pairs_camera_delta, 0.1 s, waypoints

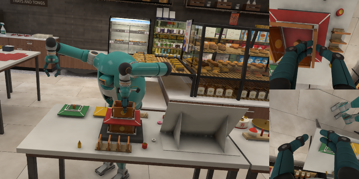R -604 -109 1614, -8 94 32, 94 -3 34, 31, tips 0 -24 145, 12 23 146, -12 24 146. L -55 113 1233, -2 93 36, 3 36 -93, 3, tips 0 11 145, 12 -9 147, -12 -9 146. Base. Camera 678, 8 -94 -32

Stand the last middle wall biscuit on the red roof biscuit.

R: position x=+0 y=-1 z=+0 rotation rx=+0.0 ry=+0.0 rz=-0.5 grip=+1 thumb thumb_x=+0 thumb_y=-1 thumb_z=+0 index index_x=+0 index_y=+0 index_z=+0 middle middle_x=+0 middle_y=+0 middle_z=+0 | L: position x=+0 y=+1 z=+1 rotation rx=+0.6 ry=-0.1 rz=+0.5 grip=-3 thumb thumb_x=+0 thumb_y=-12 thumb_z=-5 index index_x=+0 index_y=+9 index_z=-4 middle middle_x=+0 middle_y=+10 middle_z=-5 | base forward=+0 left=+0 turn_left=+0.0
